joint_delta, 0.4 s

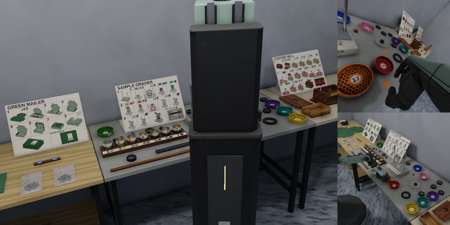R joints 23 -7 116 -8 -71 14, 490 -187 77, 3 -1 -100, 80 -60 2, 18, tips 22 30 129, 23 82 131, 8 52 89, -14 48 80. Torso joints 667. Base. Camera -1177 72 957, 90 11 -42, 9 -99 -6

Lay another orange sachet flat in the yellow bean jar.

R512520457451514566499t500500500i500500500m500500500r500500500 B500500500
